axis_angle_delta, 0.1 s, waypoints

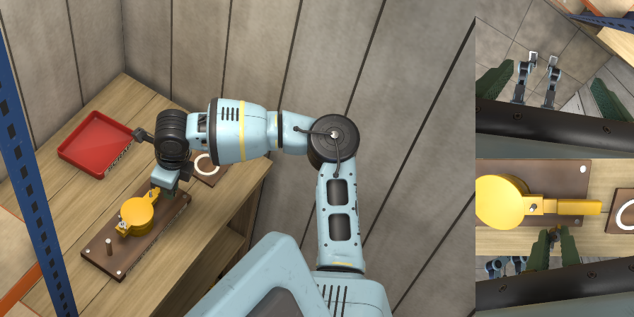R 448 -534 938, 1 0 -100, -14 -99 -1, 16. L 429 -40 1075, 0 0 -100, 0 -100 0, 110. Base. Camera 238 244 2231, 6 -57 -82, -97 -21 8

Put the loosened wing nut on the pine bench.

right position: -1.0 -0.4 -5.7; rotation: -0.07 0.06 1.00 5.6; gripper: 0.0
left position: 0.1 0.0 -0.1; rotation: 0.44 0.86 0.27 0.1
base: 0.0 0.0 0.1
